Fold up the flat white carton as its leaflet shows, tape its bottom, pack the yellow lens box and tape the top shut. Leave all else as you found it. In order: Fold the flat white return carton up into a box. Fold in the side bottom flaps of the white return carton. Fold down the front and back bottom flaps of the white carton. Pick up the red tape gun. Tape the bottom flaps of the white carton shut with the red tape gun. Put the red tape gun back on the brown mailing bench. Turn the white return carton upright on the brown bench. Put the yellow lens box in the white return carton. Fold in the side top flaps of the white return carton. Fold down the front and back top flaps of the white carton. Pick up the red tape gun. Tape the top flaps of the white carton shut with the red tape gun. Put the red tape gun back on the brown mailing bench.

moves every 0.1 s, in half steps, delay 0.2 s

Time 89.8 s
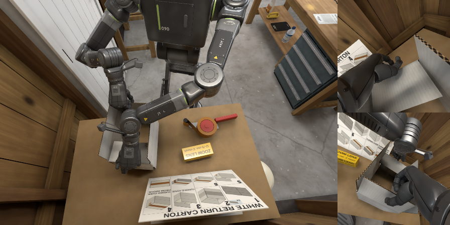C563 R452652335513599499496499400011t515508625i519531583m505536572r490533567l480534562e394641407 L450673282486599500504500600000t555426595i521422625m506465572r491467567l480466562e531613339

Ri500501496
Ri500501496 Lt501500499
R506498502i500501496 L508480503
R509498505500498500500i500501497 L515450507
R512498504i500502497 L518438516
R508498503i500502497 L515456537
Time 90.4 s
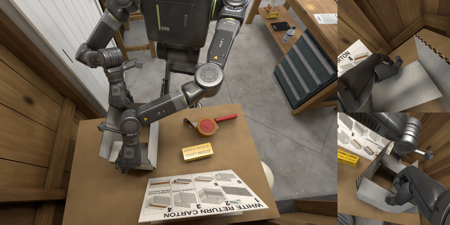C563 R453653335513599499496499400011t515508625i519533576m505536572r490533567l480534562e395642406 L451671282486599500504500600000t556426593i521422625m506465572r491467567l480466562e533611338

Ri500502497 L507490543t498500501
L502520530
R501498496 L503528512
R501498486 L501518506t498500501
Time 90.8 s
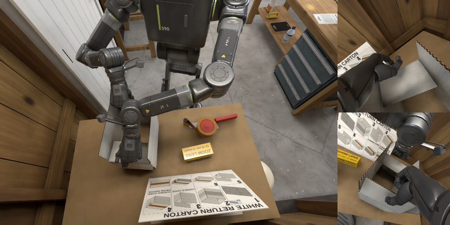C563 R454652336513599499497499400012t515508625i519535573m505536572r490533567l480534562e395642406 L453665288486599500504501600000t555426594i521422625m506465572r491467567l480466562e537610337

R502502474
R503510467e507496485 Lt499501501
R501522466502500501500t500501499
R500532470506500499500t504501499
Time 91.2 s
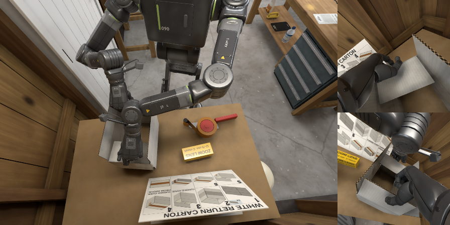C563 R453653331513599499497499400013t515507625i519535572m505536572r490533567l480534562e396641404 L453668289486599500504501600000t553426595i521422625m506465572r491467567l480466562e537611337

R500540480508500499500
R503546490510498500500
R504550501507498500500t503502500 Lt501499499
R504556511506498499500
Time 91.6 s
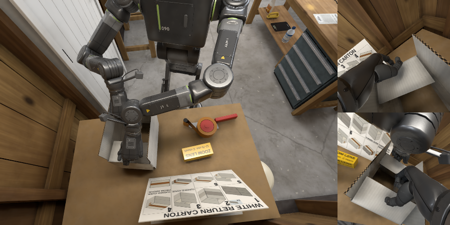C563 R453660327514599503497504400014t518507624i519535572m505536572r490533567l480534562e398643403 L453668289486599500504501600000t553427595i521422625m506465572r491467567l480466562e537611337

R501562516506500499500t502501500
R502566514507500500500t502501500
R502568514507500500500t502500500 Lt501500500
R503566515506498502500
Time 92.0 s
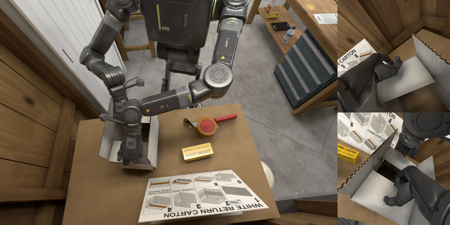C563 R453670328514599509498509400011t521509623i519535572m505536572r490533567l480534562e398646406 L453668289486599500504501600000t554426594i521421625m506465572r491467567l480466562e537611337

R503556525
R505542536502500501500t501498501
R502524537 Lt501500499
Rt501496500
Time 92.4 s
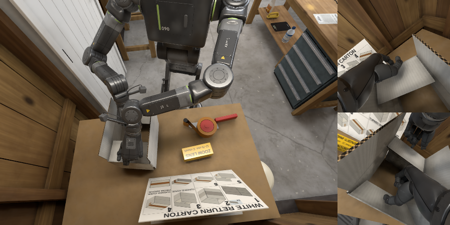C563 R453681331513598513499513401009t523512623i519535572m505536572r490533567l480534562e399649410 L453668289486599500504501600000t555426594i521422625m506465572r491467567l480466562e537611337

R501500508t501498500
hold
hold
Lt501499499
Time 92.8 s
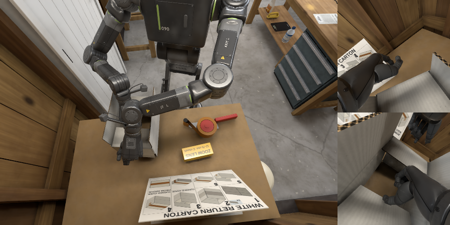C563 R453683335513598513498513401012t524509624i519535572m505536572r490533567l480534562e398650413 L453669289486599500504500600000t556426594i521422625m506465572r491467567l480466562e537611337

R503494502 L506492502
R500470507 L517464508e517476491
R497442510 L529434512e532462484
R497422518t500499500 L536414515t499501502e543452483
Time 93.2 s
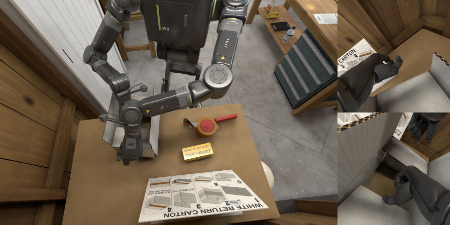C563 R453683335513598513498513401012t524509624i519535572m505536572r490533567l480534562e398649413 L453668289486599500504500600000t556425593i521422625m506465572r491467567l480466562e538610336

R502422530 L539414515
R504442554t498501500 L535418514t499501502
R506466578t491502500 L530426513t498501501
R504490594t489502499 L526438512t498501501
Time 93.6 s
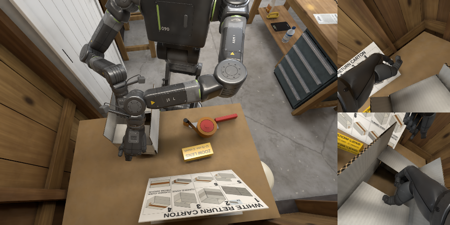C563 R453669339513598512498513401012t524508624i519535572m505536572r490533567l480534562e394645412 L460653292486599500504501600000t556426594i521422625m506465572r491467567l480466562e547601333

R505508589t491502499 L521452511
R503530558t495501499 L514470505
R503542515e495506529
R501532466e507506490
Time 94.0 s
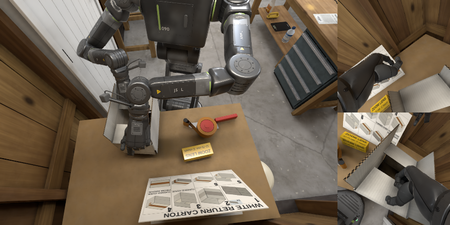C563 R453668356513598512498513401010t514511623i519535572m505536572r490533567l480534562e390645423 L464642294486599500504501600000t554427595i521422625m506465572r491467567l480466562e551597332

R500526432t505506501 Lt501499499
R497524415
R497520415t505513501
R499518442493502500500t505515501
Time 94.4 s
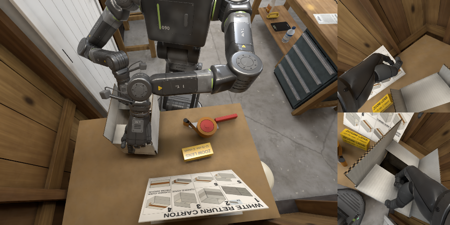C563 R453671350513598515499516401025t516496623i519535572m505536572r490533567l480534562e393646416 L464641295486599500504501600000t554426595i521422625m506465572r491467567l480466562e551597332

R501514473t505518502
Lt501500499
Rt504519502
hold
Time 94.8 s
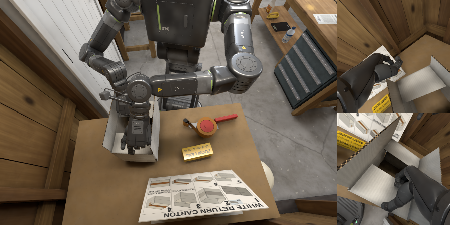C563 R453672340514598516498516401031t522490621i519535572m505536572r490533567l480534562e395646412 L464641294486599500504500600000t554426594i521422625m506465572r491467567l480466562e551597332

R501500498t502519503
R502480497t500519503
R502452494 Lt501500499
R503420490t497509501
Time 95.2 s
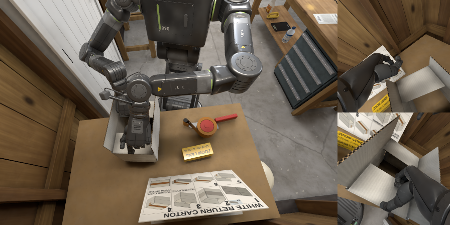C563 R453671341514598515498515401025t525496622i519535572m505536572r490533567l480534562e395646412 L464641294486599500504500600000t555426593i521422625m506465572r491467567l480466562e551597332

R503422492t492503500
R504452498t489501500
Rt490501499 Lt499500501
hold
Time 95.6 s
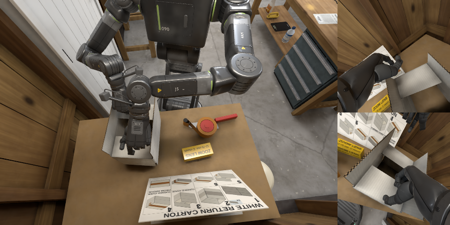C563 R453659339514598513498513401011t520510624i519535572m505536572r490533567l480534562e395642406 L464641294486599500504500600000t556426593i521422625m506465572r491467567l480466562e551597332

hold
R502460491 L517474521501500506500t499500501e525484497
R500426480 L531450542503500512500t499500501
R491416463499500494500 L545440557504502518500t499500501
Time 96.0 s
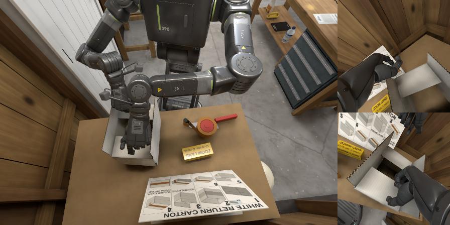C563 R453658339514598513498513401010t512511623i519535572m505536572r490533567l480534562e395641405 L464641294486599500504500600000t555426594i521422625m506465572r491467567l480466562e552596332

R478436450498498486500 L550450563503502520500t499500501
R456458439497500478500 L553466569503502522500
R438472432494502472500e487488513 L554482574503500522500
R428478432490504470500 L554502574502500524500
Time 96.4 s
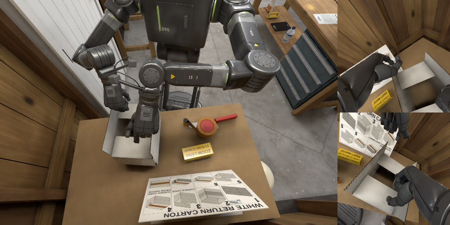C563 R450644331520597512499512401010t512511623i519535572m505536572r490533567l480534562e395636398 L472631304474597502505500600000t554426595i521422625m506465572r491467567l480466562e567595332

R425478437486506472500 L551518572500500523500t501500500
R422478440482508474500 L550540569501500521500
R426478448481508478500 L542546560501500518500
R449484468488506486500 L528534539t501500499
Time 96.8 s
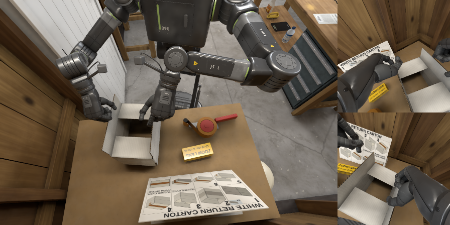C563 R436639317538592505499506400010t512511623i519535572m505536572r490533567l480534562e393635402 L481632318459591502505500600000t554426595i521422625m506465572r491467567l480466562e583601335

R479492489495504494500 L512514517499500504500
hold
hold
Lt501500499
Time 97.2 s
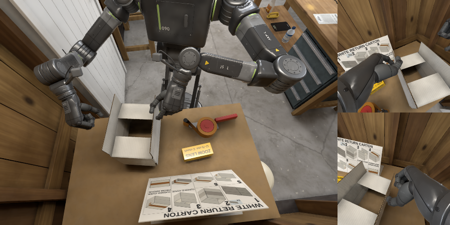C563 R428637311546589498495500400010t512511623i519535572m505536572r490533567l480534562e392635402 L486637325453588502505500600000t555426594i521422625m506465572r491467567l480466562e588605337

R496504502499500492500 L506504502501500506500
R482516501498498476500 L518516503500500513500e533514516
R469526501498498466500 L526526502501498518500
R466530502498498460500 L532530502501498518500
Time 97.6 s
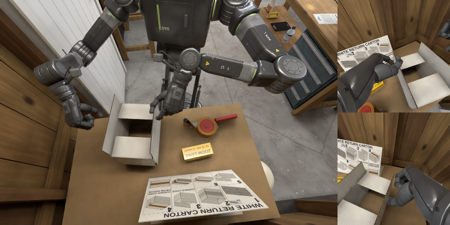C563 R426639311555583497496499400010t512511623i519535572m505536572r490533567l480534562e392636404 L488640325449586502505500600000t556426593i521422625m506465572r491467567l480466562e590607338

R474534501498500463500 L522534501501500516500t498500501
R490546500499500469500 L507544500
R504552501499500472500 L494550501
R509556502499500474500 L489554501t498500501
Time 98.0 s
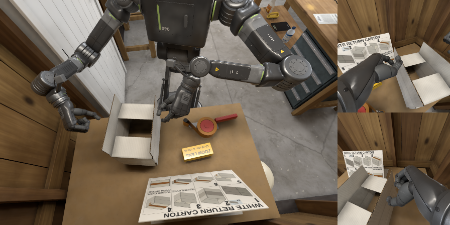C563 R422645311571570497496499400010t512511623i519535572m505536572r490533567l480534562e394643408 L490646325442581502504500600000t555426594i521422625m506465572r491467567l480466562e599613343

R527546501499500482500 L472544504
R557528501 L444526505e440524479
R576512500500500503500 L428512505e424516472
R571508499500500510500 L434510504e429514478
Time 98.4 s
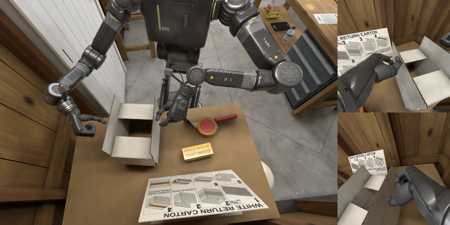C563 R428654311580560497496499400010t512511623i519535572m505536572r490533567l480534562e399649410 L484655325442581503504500600000t553426595i521422625m506465572r491467567l480466562e593619342

R560514501501500516500t505499501 L446516504e443516486
R563526500501500518500t505500501 L447526510t501500500e449520491
R568546500503500520500t507501502 L443538512503506502500
R574562499502502517500t508501503 L439550511
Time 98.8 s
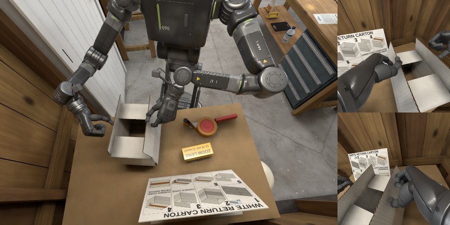C563 R435652310573568496496498400010t500511620i519535572m505536572r490533567l480534562e399649409 L477655324442581498500503600000t553426595i516426622m506465572r491467567l480466562e583621339

R492504491499502494500t514500504 L500502493503502500500
R483494489499502482500 Lt501500499
hold
L494500505503506500500
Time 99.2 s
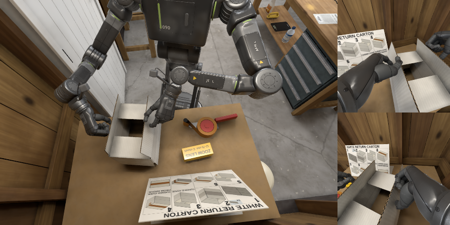C563 R434652309570571499499500400012t497509621i519535572m505536572r490533567l480534562e399647407 L477656322442581495497504600000t554426595i519421625m506465572r491467567l480466562e582622339

hold
Lt501500500
hold
Lt501500499
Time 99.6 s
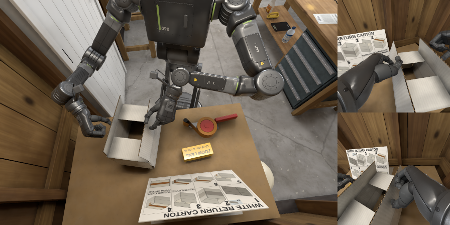C563 R434653310571570498498499400012t498508621i519535572m505536572r490533567l480534562e399648408 L476656322442581496498503600000t555426594i519419625m506465572r491467567l480466562e582622339

R496486502500504503500 L506488502501506498500
R475466506500508510500 L528468499501508496500e531464499
R468442508501512521500 L536440500502514491500e536440495
R477426510502514530500 L529414505504518485500
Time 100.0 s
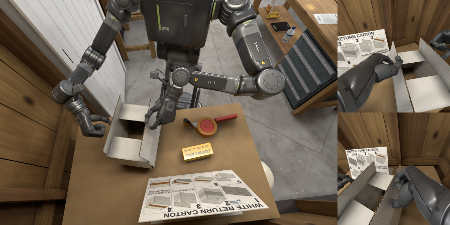C563 R432651310570572497496499400012t502509621i519535572m505536572r490533567l480534562e397646408 L478654322443582498500503600000t556426593i520420625m506465572r491467567l480466562e584620339

R496428515503514535500 L504414501503520480500t498500501
R511442519504514538500t501502500 L476432489501516476500
R534468531503510535500 L449464471499512474500
R563488549504506534500 L430486454498506473500t499500501e401462474
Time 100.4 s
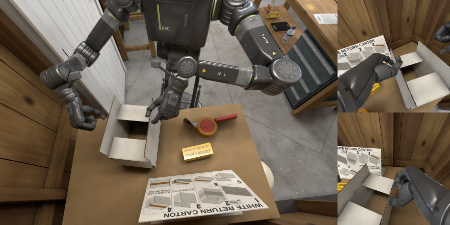C563 R430639312552585492487499401009t508511622i519535572m505536572r490533567l480534562e392638406 L480640322454589505512500599000t555426594i521421625m506465572r491467567l480466562e584606336

R587502567504502531500 L420500443498502473500t499500501e392466480
R598506573505500529500 L417504441495500474500t499500501e383470488
R599508571505500529500 L418506439495500474500e378476497
R600506570505500529500 L419506438495498474500e371478507
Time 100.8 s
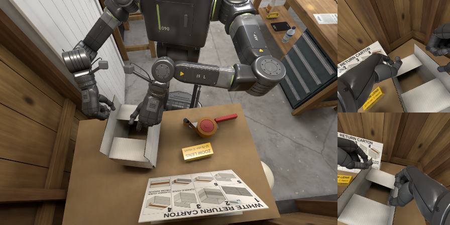C563 R443639323532595493484498401008t508513622i519535572m505536572r490533567l480534562e393637404 L465639311471596506515499599000t553426595i521421625m506465572r491467567l480466562e563599332

R580506557505500524500 L437506451496498479500e400484512
R542498530 L467500474
R514500511502498504500 Lt501500500
hold
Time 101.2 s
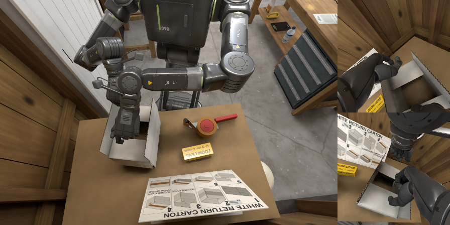C563 R457640333517598496484498401008t508513622i519535572m505536572r490533567l480534562e398637396 L453640302485599504515498599000t553426595i521421625m506465572r491467567l480466562e544596334

hold
R502498501
Lt501500499
R500514500 L502514501
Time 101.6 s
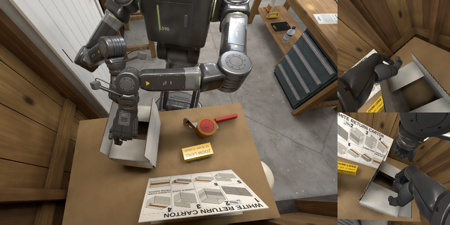C563 R458640334517599496485499401008t508513622i519535572m505536572r490533567l480534562e398637396 L453640302485599503514499599000t554426595i521421625m506465572r491467567l480466562e544596334

R495540496503496500500 L499540504500496500500
R492564494504494501500 L498562506500494500500
R490574493506492499500 L498570506500494500500t501500499
R494572495506494499500 L500570507500496500500
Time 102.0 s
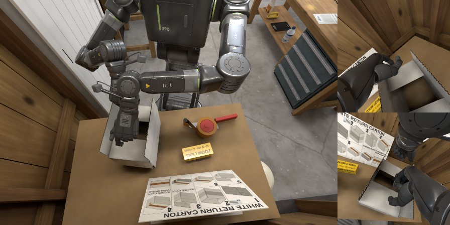C563 R456647333517599498487500401008t508513622i519535572m505536572r490533567l480534562e398640400 L452647302485599503512499599000t555426594i521421625m506465572r491467567l480466562e543600334

R498566496 L502566507
R502562497504498501500 L502560507e496528505
R504560498 L505558504e496526505
R504556495506500499500 L502554507t501499499e498528506
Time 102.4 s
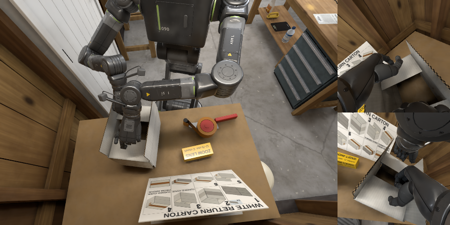C563 R455661332517598502490504401008t508513622i519535572m505536572r490533567l480534562e397645406 L452661303485599503511499599000t556426593i521421625m506465572r491467567l480466562e542607335

R500550493 L504552511t500499500e496526505
R502544491506500499500 L503544512t499500501e496524505
R502542494507498500500 L504542508
R504546501508498499500 L503542502t499501502
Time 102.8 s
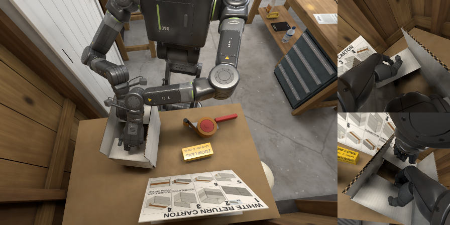C563 R455671330518598506490507401009t508512622i519535572m505536572r490533567l480534562e399647408 L452671304485599502511499599000t556425593i521421625m506465572r491467567l480466562e541612336

R505548506506498499500 L502540494t498501501
R505542509 L502532494t498501501
R502522507 L501516496
R502506504500500500500
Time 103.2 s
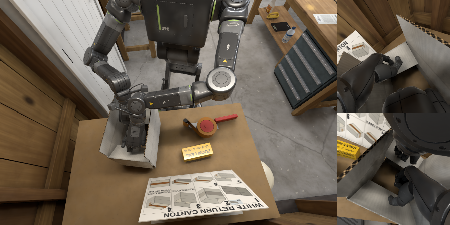C563 R456680331518598511492512401006t508514622i519535572m505536572r490533567l480534562e400650409 L452679304485599503511499599000t554426595i521423625m506465572r491467567l480466562e541616337

hold
hold
R498502503502498501500 L505498494497498500500
R492504504503498502500 L508498486497496500500t501499499
L508500486
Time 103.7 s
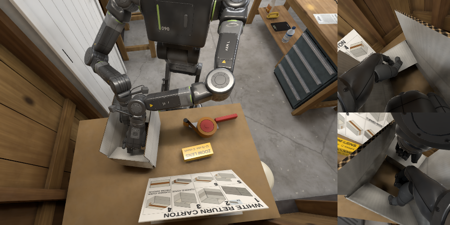C563 R456681331518598511492513401006t508515622i519535572m505536572r490533567l480534562e400650410 L452679304485599502511499599000t553427595i521423625m506465572r491467567l480466562e541617337

hold
Lt501500500
Lt501500500
hold
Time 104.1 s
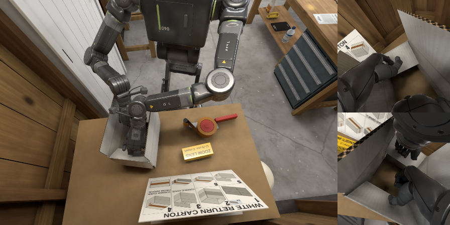C563 R454682332517598513493514401005t509515622i519535572m505536572r490533567l480534562e400650410 L453680302485599501509500600000t554426594i521425625m506465572r491467567l480466562e541617337

R502478501496500502500 L503474502
R501438498490500503500 L503436502t501500499e503464490
R502402501486500502500 L503402500e508444486
R503390510487502500500 L502390494e507440488
R502388514489502501500 L500390490e502442491
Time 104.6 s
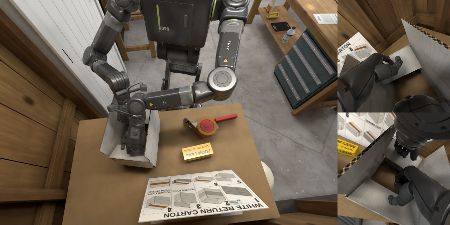C563 R454672331516598508492509401007t508514622i519535572m505536572r490533567l480534562e398647408 L453670301484599501509501600000t555426594i521422625m506465572r491467567l480466562e542611335

R503388515492502501500 L500390487
R501388511493500500500 L504390488502500501500t501500499
R501392508496500499500 L512394494502500504500
R486400495498500496500 L527404511502500507500
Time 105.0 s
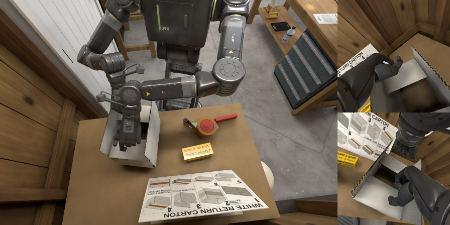C563 R454650333516599501491502400007t508513622i519535572m505536572r490533567l480534562e396640403 L453648299484599501509500600000t556426593i521422625m506465572r491467567l480466562e542600334

R466410472502498491500 L550416531505500514500e567468488
R444430452507496485500 L571438549505500519500t499500501e594484489
R431446439506496479500 L583456559505500524500e613496494
R424470434501498476500 L587480564503500525500t498500501
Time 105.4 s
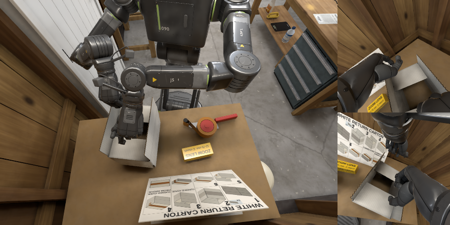C563 R448633329521598502492503400008t508513622i519535572m505536572r490533567l480534562e395632397 L461632304476597503509499600000t557426593i521422625m506465572r491467567l480466562e554594332

R420494433496502472500 L588502565502500527500t498500501
R420520436492504471500 L587526564502500524500t498500501
R427546441489506474500 L579548561500500523500t499500501
R446548459489506481500 L560548546501500516500t499500501
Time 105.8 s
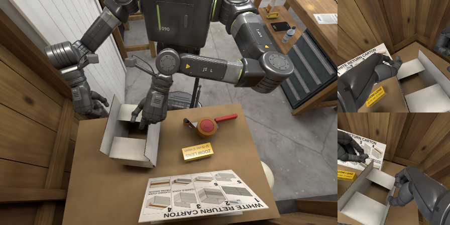C563 R433631315539592501493504400008t508513622i519535572m505536572r490533567l480534562e393632399 L477631316460591504509500600000t554426594i521422625m506465572r491467567l480466562e577599334

R473530479 L532530527501500508500
R494508495497502498500
L500500503500500500500
Lt501500500
